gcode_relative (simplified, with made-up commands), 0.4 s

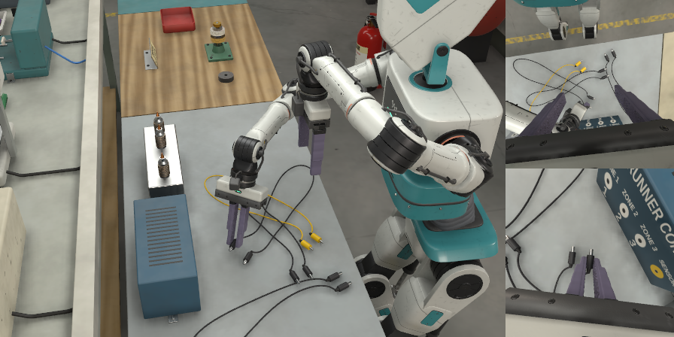R 557 82 845, 17 29 -94, 87 -50 0, 15. L 373 103 1132, 1 2 -100, -10 99 2, 105. Base. Camera 590 1292 2052, -5 -78 -62, -100 8 -1

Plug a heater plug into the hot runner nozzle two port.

T1 G91 G1 X15.7 Y-81.4 Z30.5 A-1.3 B0.8 C-20.3 S0.0
T2 G91 G1 X54.4 Y-3.1 Z-91.5 A4.3 B-5.8 C20.4 S35.5
